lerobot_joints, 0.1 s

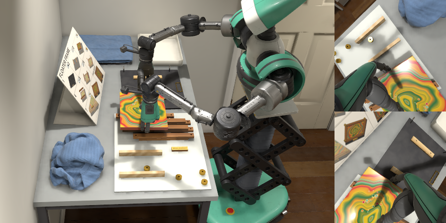R joints 78 36 -70 88 78 -92 142, 549 -85 122, 5 69 -72, -3 -72 -69, 96, tips 15 -12 123, 24 106 124, 6 106 125, -10 41 66, -22 39 59. L joints 80 38 -71 86 81 -91 135, 555 105 127, 0 -70 -71, -1 -71 70, 96, tips 15 12 123, 24 -103 125, 6 -106 125, -10 -40 67, -21 -39 59. Torso joints 235. Base. Camera 721 1500 1300, -14 -76 -63, -99 13 7
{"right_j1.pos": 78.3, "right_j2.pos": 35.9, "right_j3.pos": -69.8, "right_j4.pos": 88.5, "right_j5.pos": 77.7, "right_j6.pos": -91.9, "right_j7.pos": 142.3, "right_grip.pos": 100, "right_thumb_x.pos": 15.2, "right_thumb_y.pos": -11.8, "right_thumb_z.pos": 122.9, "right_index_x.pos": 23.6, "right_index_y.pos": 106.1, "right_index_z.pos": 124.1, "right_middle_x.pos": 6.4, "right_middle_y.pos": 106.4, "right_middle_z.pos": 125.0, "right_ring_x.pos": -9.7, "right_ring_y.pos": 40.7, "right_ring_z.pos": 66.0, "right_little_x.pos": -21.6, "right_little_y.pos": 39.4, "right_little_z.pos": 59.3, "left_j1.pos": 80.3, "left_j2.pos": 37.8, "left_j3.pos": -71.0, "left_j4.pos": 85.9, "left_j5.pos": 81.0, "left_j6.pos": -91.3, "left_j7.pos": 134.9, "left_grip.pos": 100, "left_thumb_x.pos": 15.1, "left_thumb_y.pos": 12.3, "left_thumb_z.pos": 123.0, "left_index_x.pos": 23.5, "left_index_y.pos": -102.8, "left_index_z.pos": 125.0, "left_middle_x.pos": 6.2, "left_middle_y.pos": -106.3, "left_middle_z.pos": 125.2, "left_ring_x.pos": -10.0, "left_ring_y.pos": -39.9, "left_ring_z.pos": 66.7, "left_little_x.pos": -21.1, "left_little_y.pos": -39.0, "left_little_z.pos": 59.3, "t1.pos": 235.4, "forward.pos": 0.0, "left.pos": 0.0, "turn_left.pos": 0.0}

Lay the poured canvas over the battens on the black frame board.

{"right_j1.pos": 76.3, "right_j2.pos": 42.5, "right_j3.pos": -67.8, "right_j4.pos": 92.0, "right_j5.pos": 79.3, "right_j6.pos": -91.4, "right_j7.pos": 138.6, "right_grip.pos": 92, "right_thumb_x.pos": 15.5, "right_thumb_y.pos": -11.6, "right_thumb_z.pos": 123.0, "right_index_x.pos": 23.1, "right_index_y.pos": 103.4, "right_index_z.pos": 125.0, "right_middle_x.pos": 6.4, "right_middle_y.pos": 96.4, "right_middle_z.pos": 126.3, "right_ring_x.pos": -9.7, "right_ring_y.pos": 40.7, "right_ring_z.pos": 66.2, "right_little_x.pos": -21.5, "right_little_y.pos": 39.4, "right_little_z.pos": 59.3, "left_j1.pos": 79.9, "left_j2.pos": 33.0, "left_j3.pos": -71.1, "left_j4.pos": 87.0, "left_j5.pos": 80.2, "left_j6.pos": -91.3, "left_j7.pos": 140.6, "left_grip.pos": 90, "left_thumb_x.pos": 15.0, "left_thumb_y.pos": 12.0, "left_thumb_z.pos": 123.1, "left_index_x.pos": 22.8, "left_index_y.pos": -91.1, "left_index_z.pos": 127.6, "left_middle_x.pos": 6.2, "left_middle_y.pos": -106.1, "left_middle_z.pos": 125.3, "left_ring_x.pos": -10.2, "left_ring_y.pos": -40.2, "left_ring_z.pos": 66.5, "left_little_x.pos": -21.0, "left_little_y.pos": -38.8, "left_little_z.pos": 59.9, "t1.pos": 235.4, "forward.pos": -0.1, "left.pos": 0.0, "turn_left.pos": 0.0}
